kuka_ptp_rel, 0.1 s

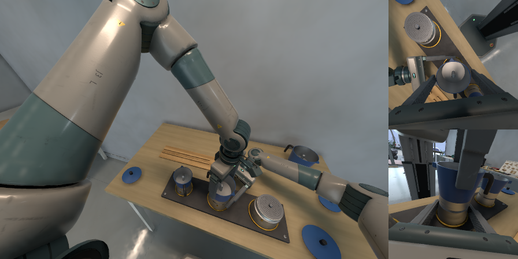R joints 62 29 -89 84 -42 80 -103, 420 -17 45, -75 57 -34, 60 80 0, 88. L joints 126 0 -129 123 -72 41 160, 418 -16 150, 0 0 -100, -85 53 0, 112. Torso joints 755. Base. Camera 139 22 641, 75 21 -63, 26 -96 0

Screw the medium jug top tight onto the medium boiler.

R: GRIP(78.3)
L: PTP_REL {A1 0.00, A2 0.02, A3 0.02, A4 0.00, A5 0.06, A6 0.03, A7 -0.02}
L: GRIP(72.1)
